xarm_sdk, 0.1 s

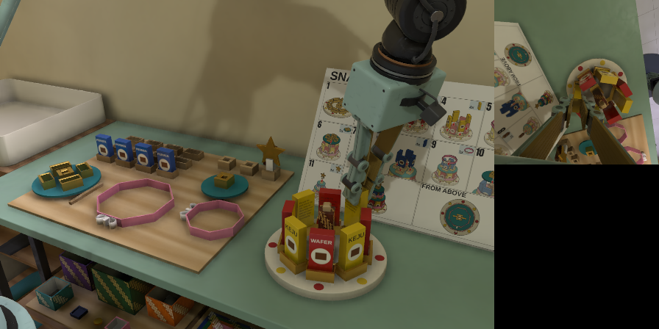R 581 -387 130, 13 22 -97, -87 50 0, 17. Camera -140 -580 551, 77 45 -45, 49 -87 -4
arm.set_servo_cartesian([580.8, -387.4, 129.6, -179.9, 15.0, -119.8])
arm.set_gripper_position(81)

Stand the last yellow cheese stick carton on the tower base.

arm.set_servo_cartesian([580.0, -386.5, 118.3, -179.9, 15.2, -119.8])
arm.set_gripper_position(63)
